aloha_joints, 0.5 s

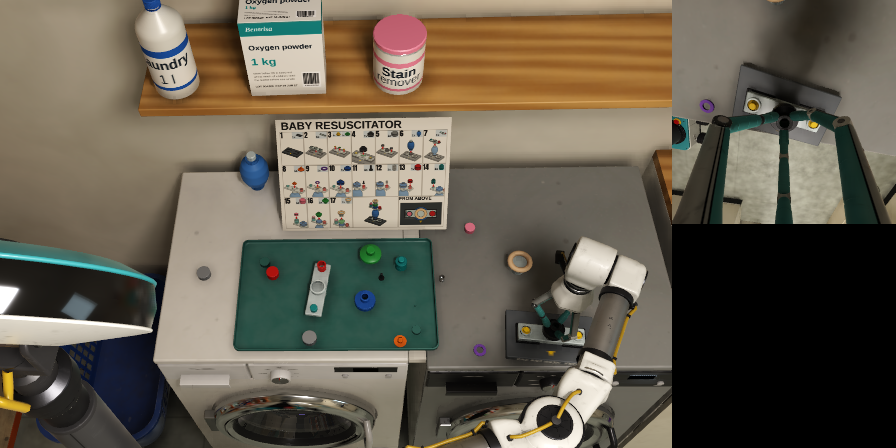R joints 85 77 -86 51 -90 87 -98, 480 -701 74, -1 1 -100, -30 -95 0, 20, tips 0 -15 199, 14 8 199, -15 9 199. Torso joints 362. Base. Camera -200 -289 1564, 54 5 -84, 3 -100 -4
[1.483, 1.349, -1.496, 0.896, -1.568, 1.523, -1.719, 0.11, 0.000, -0.015, 0.199, 0.014, 0.008, 0.199, -0.015, 0.009, 0.199, 0.362, 0.000, 0.000, 0.000]

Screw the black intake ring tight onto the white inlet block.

[1.464, 1.350, -1.479, 0.903, -1.571, 1.519, -2.239, 0.03, 0.000, 0.000, 0.194, -0.007, -0.004, 0.190, 0.006, -0.002, 0.190, 0.362, 0.000, 0.000, 0.000]
